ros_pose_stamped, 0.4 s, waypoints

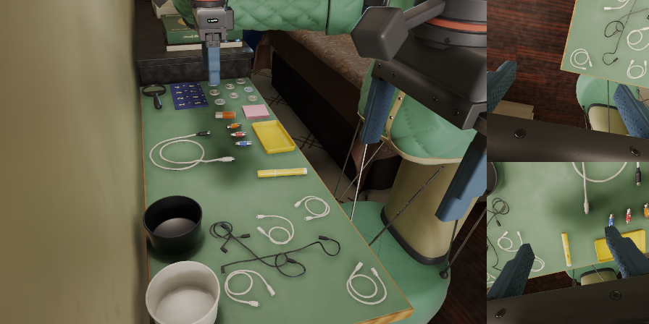R 642 44 266, 0 0 -100, -4 -100 0, 80. L 529 479 324, 0 0 -100, 0 -100 0, 110. Camera 751 686 514, -22 -78 -59, -97 26 1
right_pose: {position: {x: 0.6420, y: 0.0442, z: 0.2661}, orientation: {x: 1.000, y: -0.021, z: -0.001, w: 0.002}}
right_gripper: {position: 0.0802}
left_pose: {position: {x: 0.5294, y: 0.4789, z: 0.3238}, orientation: {x: 1.000, y: 0.000, z: -0.001, w: 0.000}}
left_gripper: {position: 0.1100}

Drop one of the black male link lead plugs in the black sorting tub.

right_pose: {position: {x: 0.6573, y: 0.1703, z: 0.1890}, orientation: {x: 0.968, y: -0.251, z: -0.003, w: 0.000}}
right_gripper: {position: 0.0162}
left_pose: {position: {x: 0.5295, y: 0.4793, z: 0.3230}, orientation: {x: 1.000, y: 0.000, z: 0.000, w: 0.000}}
